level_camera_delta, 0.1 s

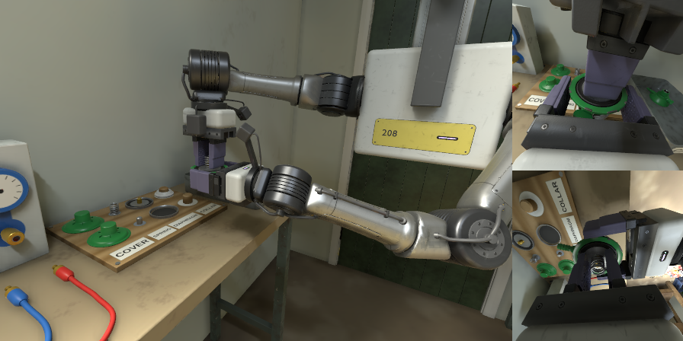R -91 124 513, 0 100 0, 87 0 -50, 26. L -89 154 512, -87 0 49, 49 0 87, 78. Base. Camera 294, 1 27 96, 100 -4 0

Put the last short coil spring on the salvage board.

R500500500500500500488 L500500500500500500490
